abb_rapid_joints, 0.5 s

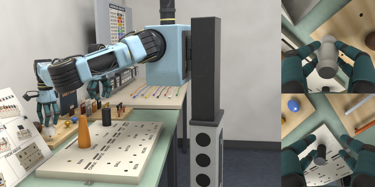R joints 80 30 -83 106 -98 94 12, 423 -58 953, 0 0 -100, -44 -90 0, 47, tips 19 -31 131, 19 32 131, -19 31 131, -19 -31 131. L joints 65 51 -70 97 -106 91 15, 495 245 906, 1 0 -100, 88 -47 1, 26, tips 19 20 131, 19 -22 131, -19 -22 131, -19 20 130. Torso joints 711. Base. Camera -294 1181 1238, 37 -91 -19, -93 -37 -4
T_ROB_R: MoveAbsJ [79.6,29.6,-83.2,106.5,-98.5,93.9,12.0], vmax, fine, tool0;
T_ROB_R: g_MoveTo 47.0;
T_ROB_R: Set_thumb [19.1,-31.5,131.0];
T_ROB_R: Set_index [18.6,31.8,130.6];
T_ROB_R: Set_middle [-18.6,31.3,130.6];
T_ROB_R: Set_ring [-18.6,-31.5,130.5];
T_ROB_L: MoveAbsJ [64.9,50.9,-70.0,97.2,-106.0,91.5,15.1], vmax, fine, tool0;
T_ROB_L: g_MoveTo 25.6;
T_ROB_L: Set_thumb [19.2,19.8,130.6];
T_ROB_L: Set_index [18.6,-22.0,130.6];
T_ROB_L: Set_middle [-18.6,-21.5,130.5];
T_ROB_L: Set_ring [-18.6,20.1,130.3];
Set_torso [710.9];
Set_base [0.0,0.0,0.0];

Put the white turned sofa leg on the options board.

T_ROB_R: g_MoveTo 47.4;
T_ROB_R: Set_thumb [19.1,-31.6,131.1];
T_ROB_R: Set_index [18.6,32.3,130.6];
T_ROB_R: Set_middle [-18.6,32.1,130.6];
T_ROB_R: Set_ring [-18.6,-32.2,130.5];
T_ROB_L: MoveAbsJ [59.9,54.0,-66.1,115.6,-106.7,96.1,81.4], vmax, fine, tool0;
T_ROB_L: g_MoveTo 10.6;
T_ROB_L: Set_thumb [18.7,7.7,126.7];
T_ROB_L: Set_index [18.6,-4.0,124.2];
T_ROB_L: Set_middle [-18.6,-1.9,123.8];
T_ROB_L: Set_ring [-18.6,3.3,123.9];
Set_base [-0.1,0.1,0.0];
